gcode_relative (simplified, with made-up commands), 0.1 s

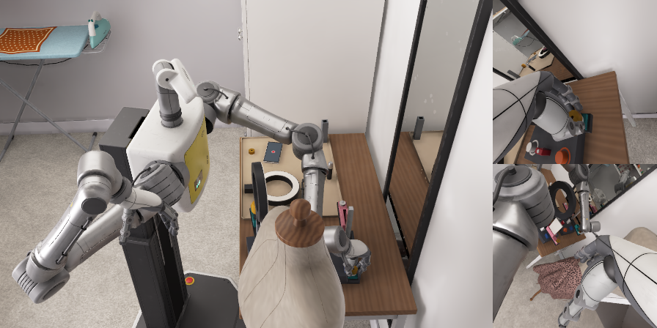R 129 -428 570, -3 -22 -97, 76 63 -17, 104, tips 9 -10 133, 25 112 135, 7 113 135, -11 113 131. L 660 -122 155, -3 0 -100, -74 -67 2, 22, tips 15 -31 134, 26 -66 135, 7 -73 135, -10 -43 71. Base. Camera 588 -1190 1515, -19 73 -65, 98 22 -4

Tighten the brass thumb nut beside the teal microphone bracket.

T2 G91 G1 X-0.7 Y-0.1 Z0.0 A-0.2 B-0.1 C-10.9 S3.6
T2 M100 (thumb) 0.1 -2.5 -0.4
T2 M100 (index) 0.0 1.3 -0.4
T2 M100 (middle) -1.0 2.1 -1.1
